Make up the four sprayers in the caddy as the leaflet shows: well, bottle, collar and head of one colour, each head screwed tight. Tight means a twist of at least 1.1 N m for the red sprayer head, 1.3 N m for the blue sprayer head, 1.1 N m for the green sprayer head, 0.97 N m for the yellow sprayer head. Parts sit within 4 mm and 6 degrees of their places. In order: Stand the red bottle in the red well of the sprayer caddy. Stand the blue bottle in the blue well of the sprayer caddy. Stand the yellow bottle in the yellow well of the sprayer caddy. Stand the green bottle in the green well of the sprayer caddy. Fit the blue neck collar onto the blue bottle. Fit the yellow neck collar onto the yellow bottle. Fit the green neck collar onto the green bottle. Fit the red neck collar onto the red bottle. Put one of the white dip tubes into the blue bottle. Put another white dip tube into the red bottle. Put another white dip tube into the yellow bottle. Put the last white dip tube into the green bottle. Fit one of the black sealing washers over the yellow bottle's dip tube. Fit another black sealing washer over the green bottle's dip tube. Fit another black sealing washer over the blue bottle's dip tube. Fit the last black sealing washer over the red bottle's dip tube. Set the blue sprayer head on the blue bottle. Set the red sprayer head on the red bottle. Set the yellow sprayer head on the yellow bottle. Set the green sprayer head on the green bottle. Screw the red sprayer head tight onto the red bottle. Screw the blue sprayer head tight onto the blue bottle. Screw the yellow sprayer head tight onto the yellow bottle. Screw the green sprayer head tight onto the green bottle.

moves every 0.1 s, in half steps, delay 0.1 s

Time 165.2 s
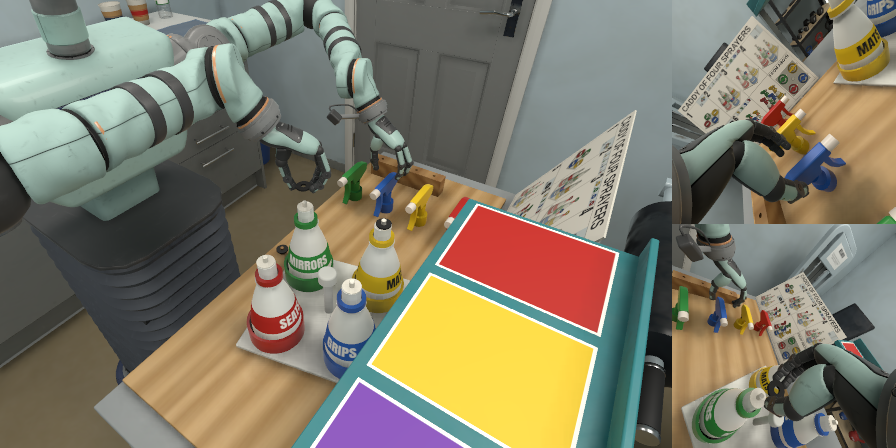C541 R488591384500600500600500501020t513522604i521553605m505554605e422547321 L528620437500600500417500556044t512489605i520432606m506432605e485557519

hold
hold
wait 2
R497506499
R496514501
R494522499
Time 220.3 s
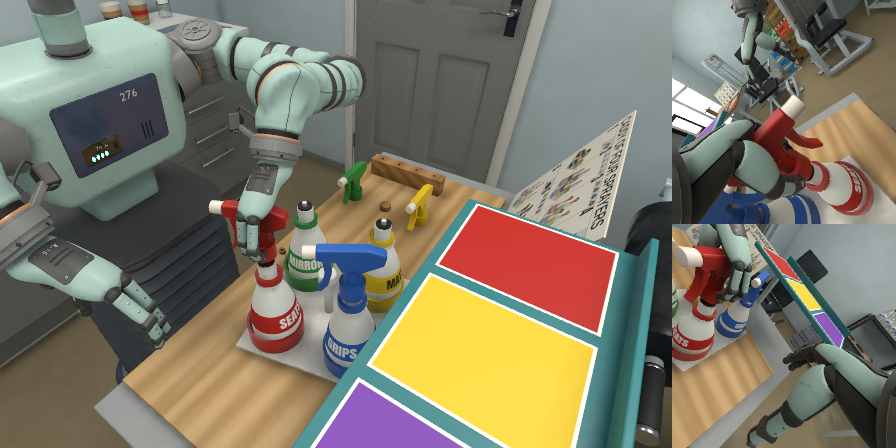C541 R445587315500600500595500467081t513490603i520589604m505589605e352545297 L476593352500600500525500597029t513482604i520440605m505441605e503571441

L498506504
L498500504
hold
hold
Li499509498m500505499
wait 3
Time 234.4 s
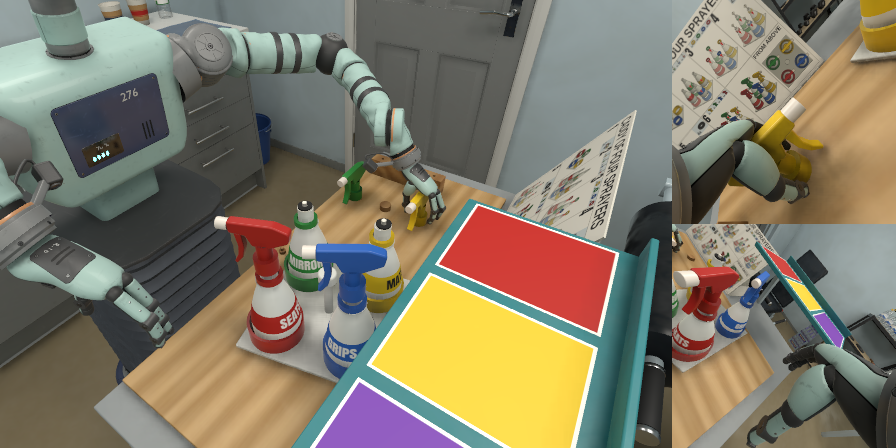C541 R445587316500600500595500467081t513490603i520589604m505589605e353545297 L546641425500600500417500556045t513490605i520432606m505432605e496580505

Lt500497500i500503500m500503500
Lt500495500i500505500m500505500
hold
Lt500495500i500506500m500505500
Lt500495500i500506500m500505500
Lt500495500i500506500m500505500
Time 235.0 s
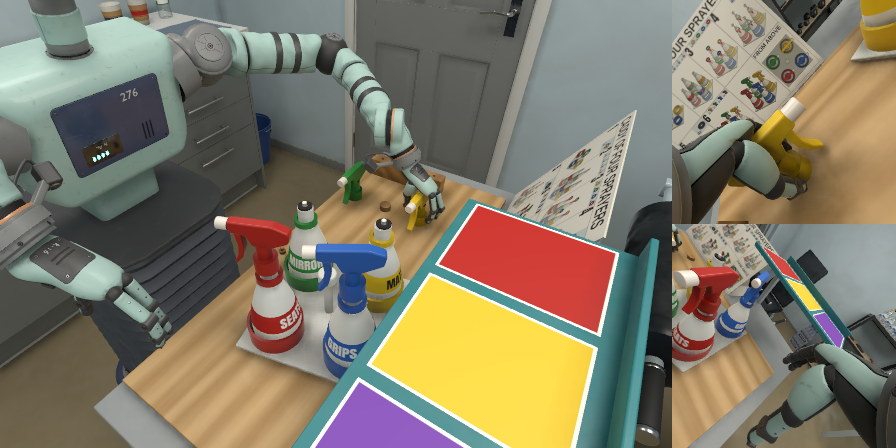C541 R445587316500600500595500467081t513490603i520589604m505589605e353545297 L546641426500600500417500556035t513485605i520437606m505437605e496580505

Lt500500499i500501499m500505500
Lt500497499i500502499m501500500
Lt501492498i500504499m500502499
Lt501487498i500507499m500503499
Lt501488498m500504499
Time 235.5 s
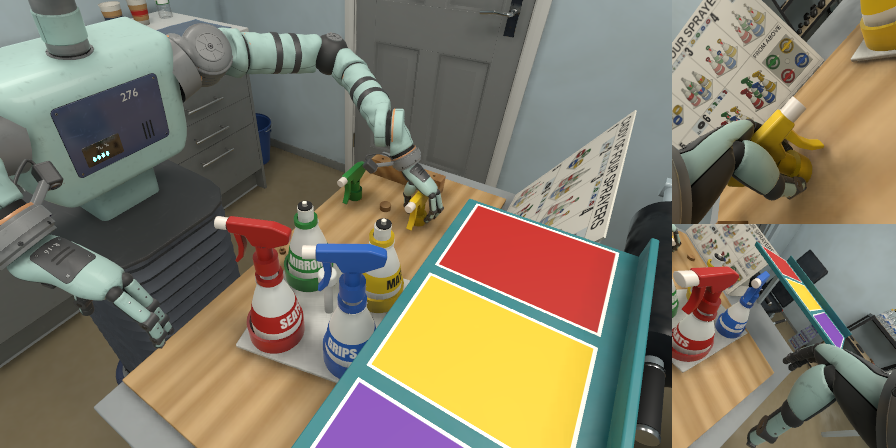C541 R445587316500600500595500467081t513490603i520589604m505589605e353545297 L546641426500600500417500556031t513484604i520440605m505440605e496580505

Li499506499
hold
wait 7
L497488499
L497476499
L497456499
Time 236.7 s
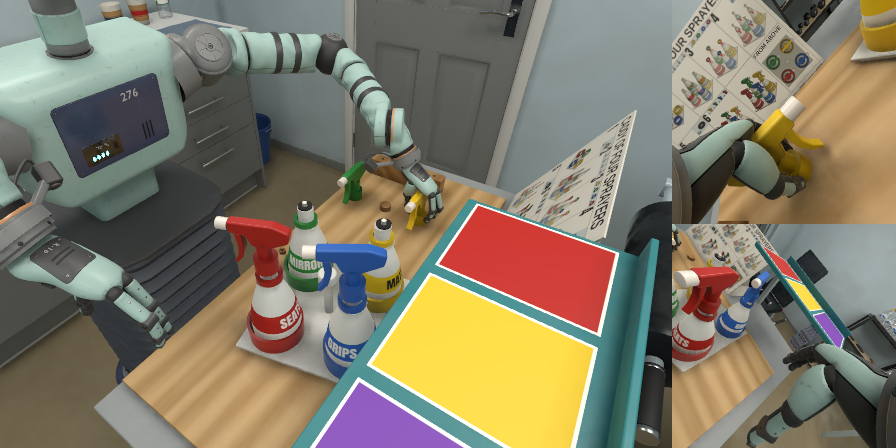C541 R445587316500600500595500467081t513490603i520589604m505589605e353545297 L546640426500600500417500556029t513483604i520440605m505441605e496579505

L495434496
L488418482500504500500
L479414461501510502500
L473418448501518502500
L467422440500522500500
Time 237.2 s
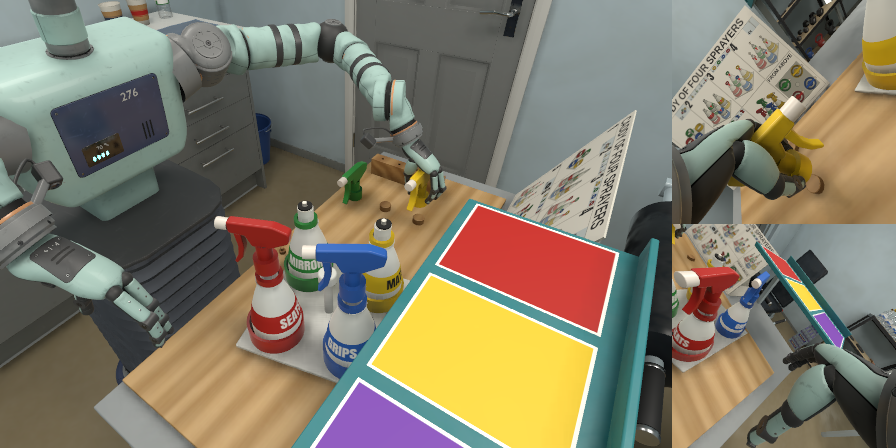C541 R445587316500600500595500467081t513490603i520589604m505589605e353545297 L544623421500600500419500559029t513483604i520440605m505441605e497572504

L467428436500524500500
L465432432500524500500
L464436431500524500500
L462438429500526500500
L460442426498528501500
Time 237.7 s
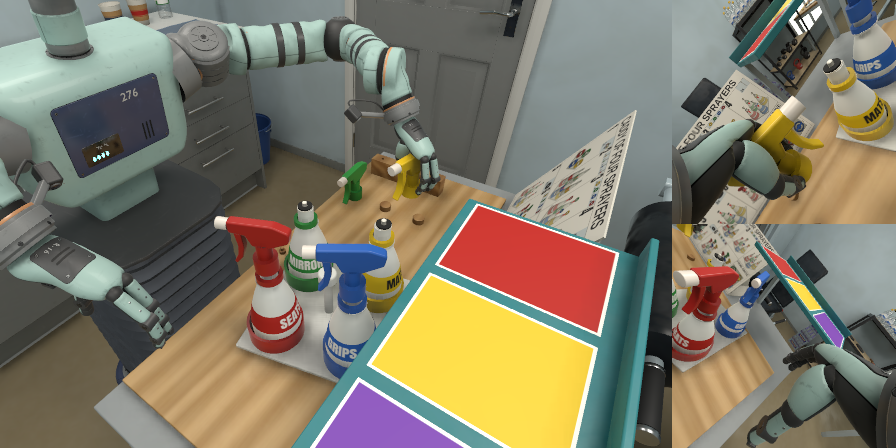C541 R445587316500600500595500467081t513490603i520589604m505589605e353545297 L535604403500600501435499576029t513483604i520440605m505441605e503568492

L459446424498528501500
L458450422499528498500
L459456424499528498500
L462472429498526501500
L467488440498522501500
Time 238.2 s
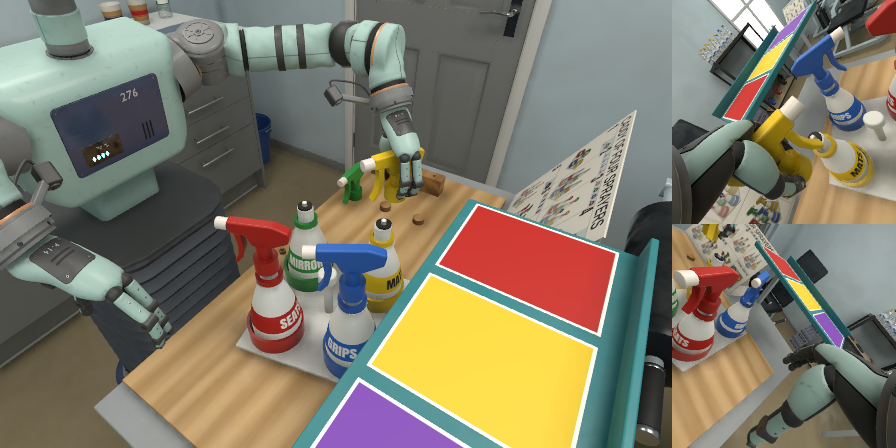C541 R445587315500600500595500467081t513490603i520589604m505589605e353545297 L524590381500600501457499590029t513483604i520440605m505441605e507565474

L480506463
L491518487
L494512499
L497502502
hold
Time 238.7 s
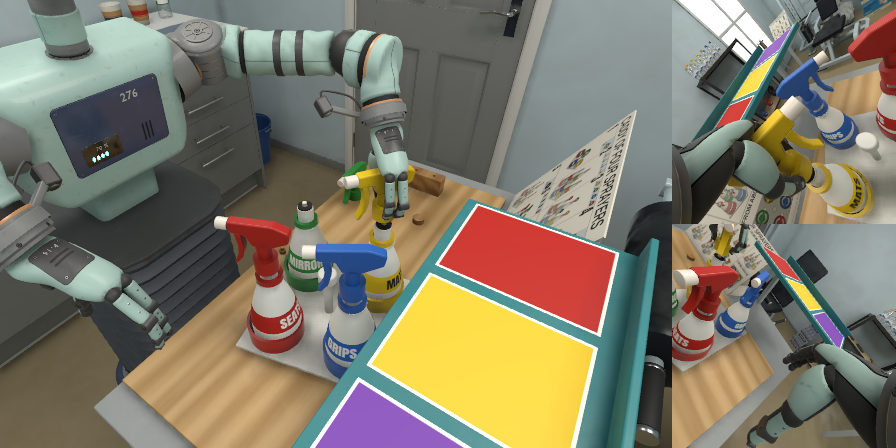C541 R445587315500600500595500467081t513490603i520589604m505589605e352545297 L519592372500600500466500594029t513483604i520440605m505441605e507567465

hold
hold
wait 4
L501496504
hold
L498498504500502500500
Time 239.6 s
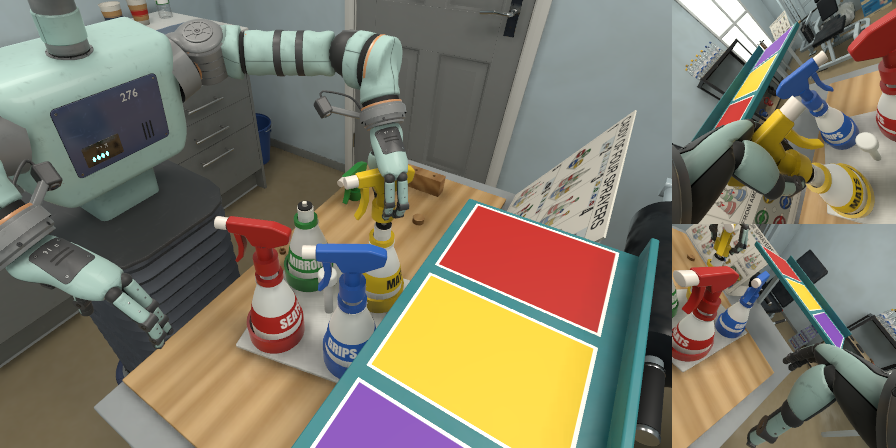C541 R445587315500600500595500467081t513490603i520589604m505589605e352545297 L520592372500600500466500594029t513483604i520440605m505441605e507567465

L497498502t502490498m500504498
L498496501
hold
hold
hold
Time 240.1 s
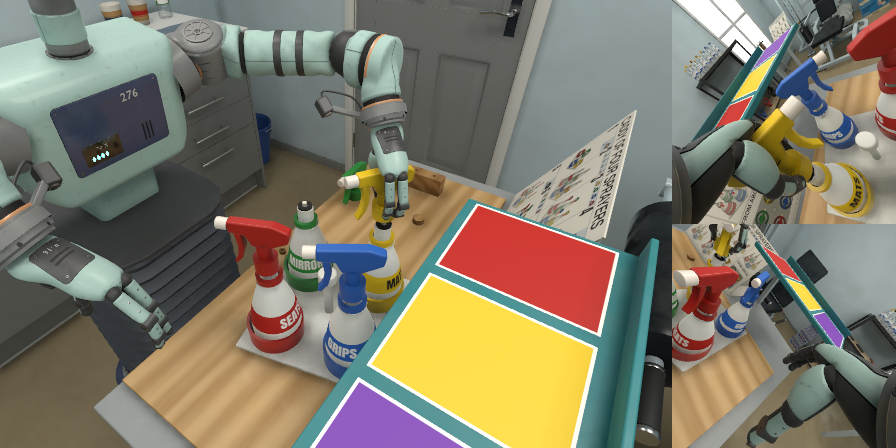C541 R445587315500600500595500467081t513490603i520589604m505589605e352545297 L520592372500600500467500594029t514483604i520440605m505441604e507567465

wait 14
Lt500490498
hold
hold
hold
hold
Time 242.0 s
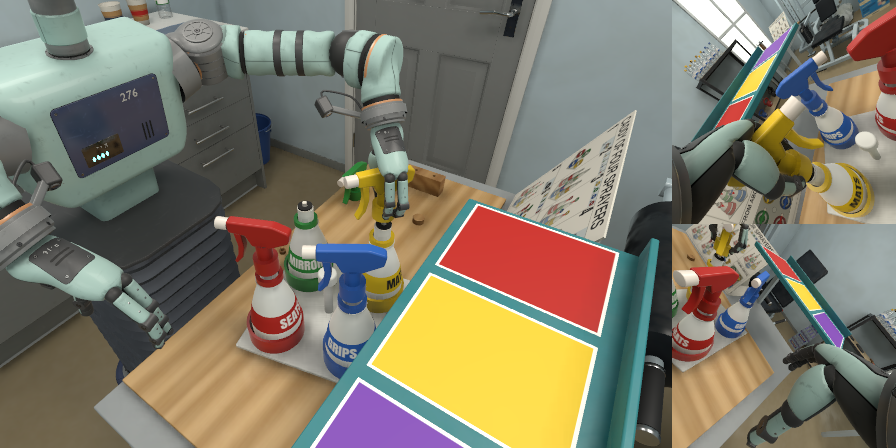C541 R445587315500600500595500467081t513490603i520589604m505589605e352545297 L520592372500600500467500594029t513483604i520440605m505441604e507567465

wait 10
L499502503
L501508502
L501514502
L499516503
hold
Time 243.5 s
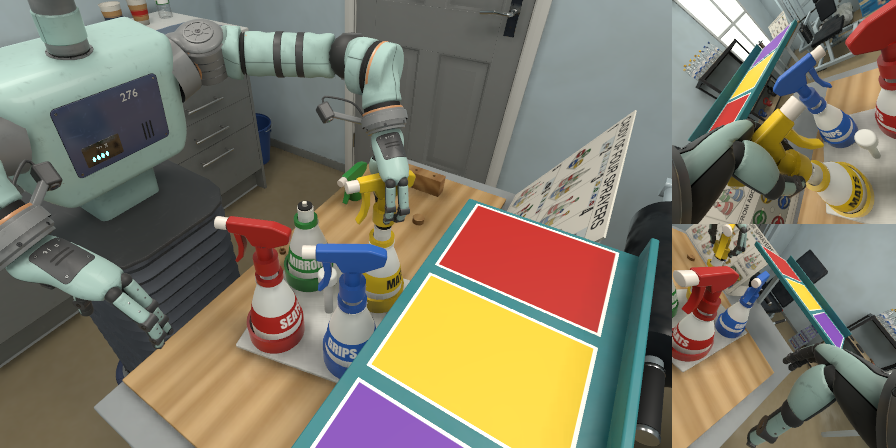C541 R445587315500600500595500467081t513490603i520589604m505589605e352545297 L520595372500600500467500594029t513483604i520440605m505441604e507568466

L498500501
hold
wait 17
L498500504
L498504504
L498506501
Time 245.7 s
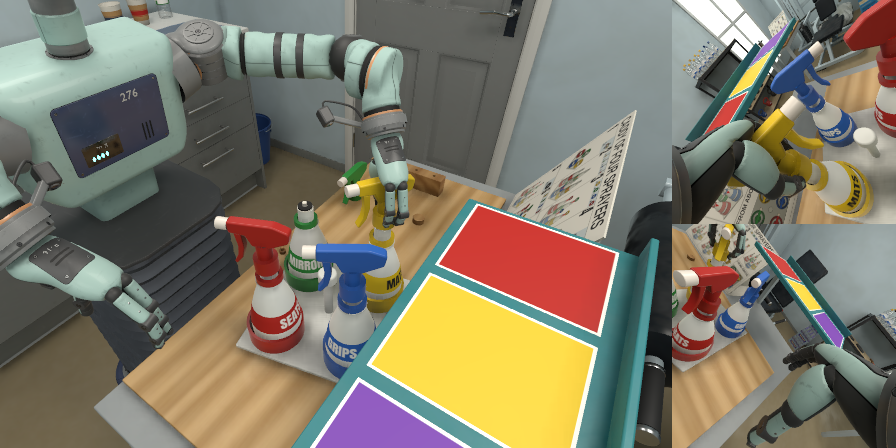C541 R445587315500600500595500467081t513490603i520589604m505589605e352545297 L520596372500600500467500594029t513483604i520440605m505441604e507569466

L498508501
L499508503
L499508503
L498508501
L497506502
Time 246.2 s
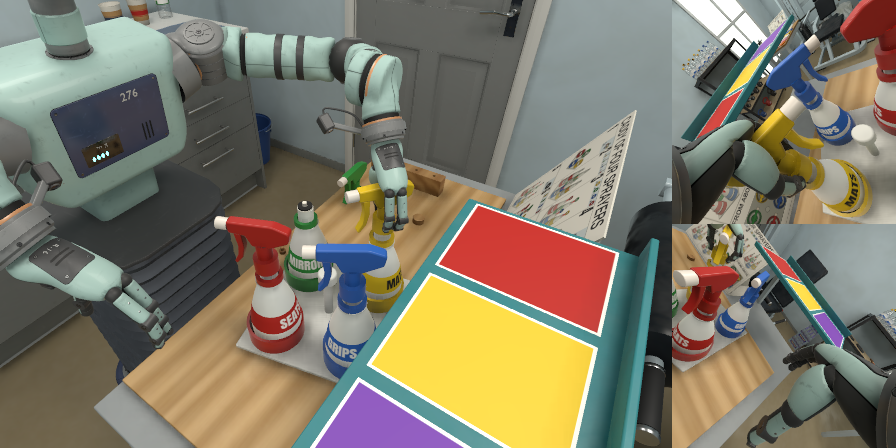C541 R445587315500600500595500467081t513490603i520589604m505589605e352545297 L520599372500600500467500594029t513483604i520440605m505441604e507571466

L499504503
L499502503
Lt501488498i499507498
Lt501487497i499508498
Lt501486497m500505499
hold
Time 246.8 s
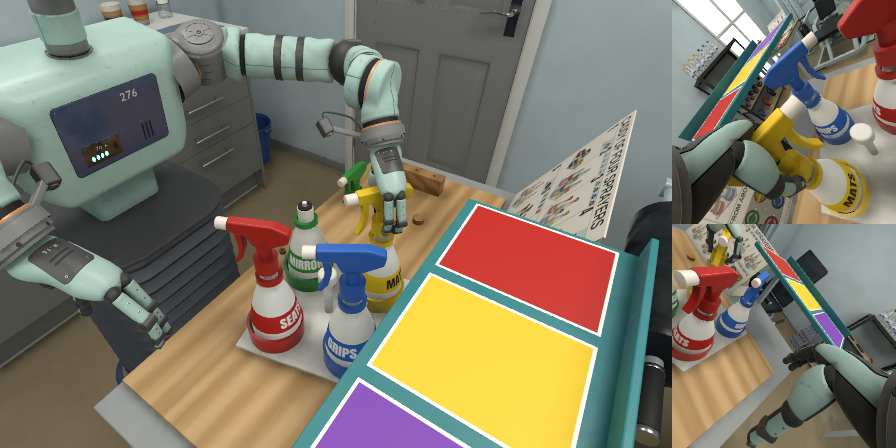C541 R445587315500600500595500467081t513490603i520589604m505589605e353545297 L520600372500600500467500594029t513482604i520441605m505441604e507572466

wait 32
L499498503
hold
hold
hold
L499496503
hold
L498498501
hold
hold
hold
Lt501492499i500504499m500503499
Lt500499500i500501500m500501500
Lt500501500i500499500m500499500
Lt500501500i500498500m500498500
Lt500502500i500498500m500497500
Lt500502500i500497500m500497500
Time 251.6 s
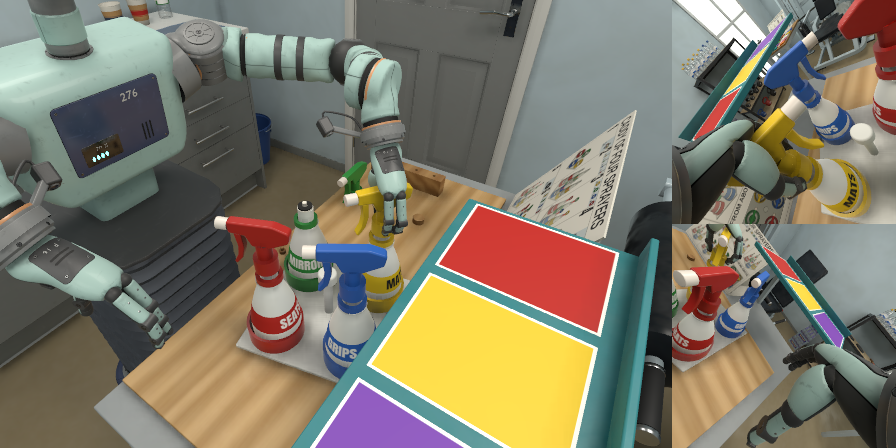C541 R445587315500600500595500467081t513490603i520589604m505589605e352545297 L520600372500600500467500594033t513485605i520439605m505439605e507571466

Lt500506500i500494500m500493500
Lt500504500
hold
Li500498500
L499486503
L499466503
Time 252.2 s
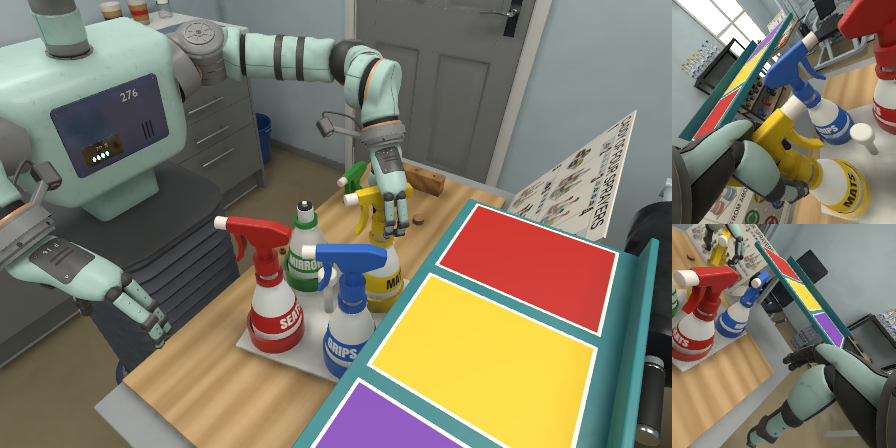C541 R445587315500600500595500467081t513490603i520589604m505589605e352545297 L520600372500600500467500594044t513489605i520433605m506433605e507571466

L498440501
L498412501
L496404515500498500500
L493418543500492500500
L492448570500486500500m500499501
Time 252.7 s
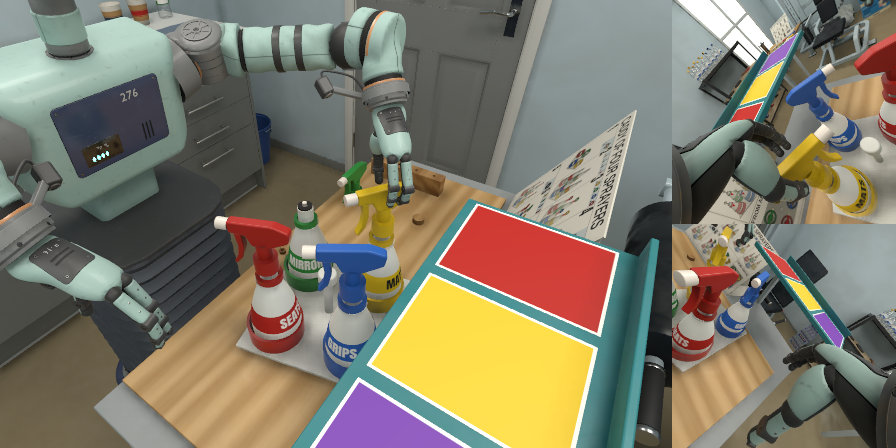C541 R445587315500600500595500467081t513490603i520589604m505589605e352545297 L520583373500600500466500594044t513489605i520432605m506433605e507561465

L490488593500480500500
L489518606500476500500
L489534606501474502500
L488542601501474502500
L486548598501476502500
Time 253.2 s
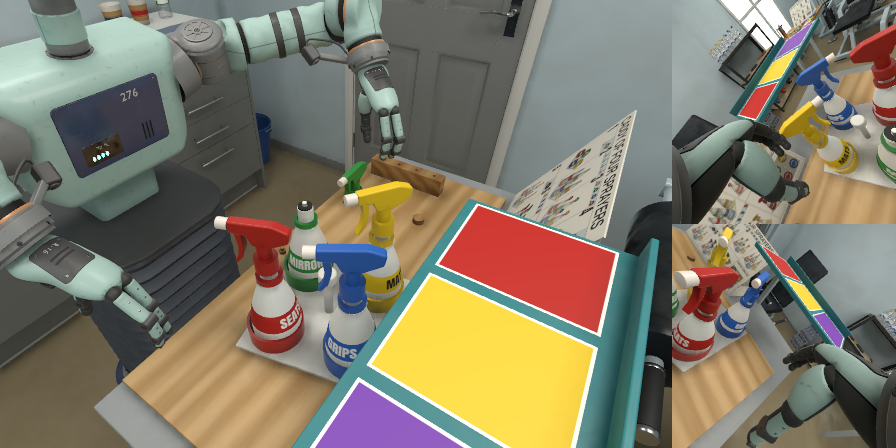C541 R445587316500600500595500468081t513490603i520589604m505589605e352545297 L517581397500600499449501586045t513490605i520432605m506431606e503556489

L485550596501476502500
L487552595503476501500
L488556594503478501500
L489558592501478502500
L487560588501478502500
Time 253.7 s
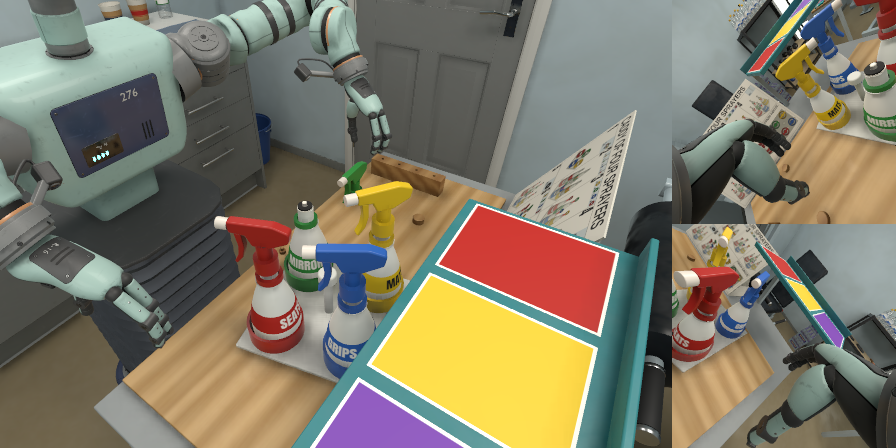C541 R445587316500600500595500468081t513490603i520589604m505589605e353545297 L514595424501600500430501572045t513490605i520432605m506431606e487550515

L488564587501478502500
L490564579501480502500
L491560566500486500500
L493552548502492499500
L494542528503496501500
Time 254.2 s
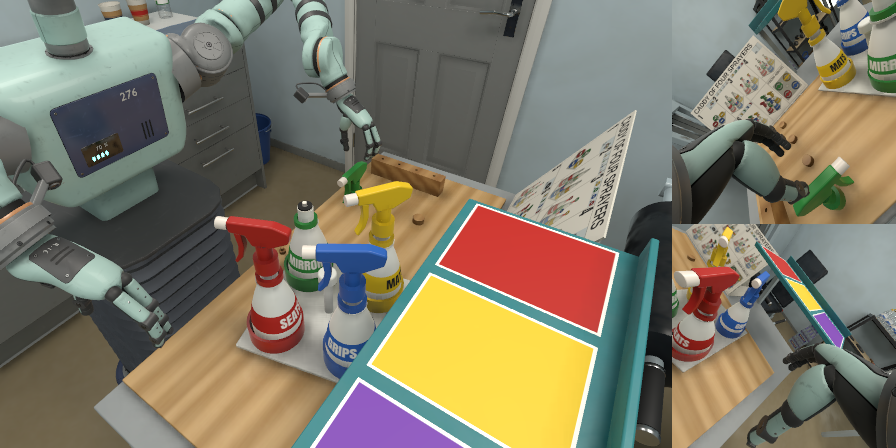C541 R445587316500600500595500468081t513490603i520589604m505589605e353545297 L512613446500600499418501558045t513490605i520432605m506431606e471537524

L497526514
L498510504
L498500501500500500500
hold
hold
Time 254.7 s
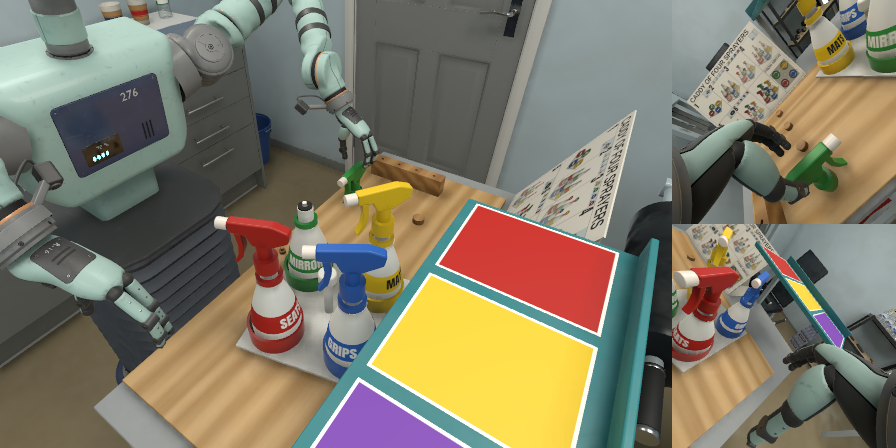C541 R445587316500600500595500468081t513490603i520589604m505589605e353545297 L511620450500600500417500556045t513490605i520432605m506431606e472538524

hold
hold
hold
hold
hold
L497498499
hold
L497498499
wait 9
L498506501
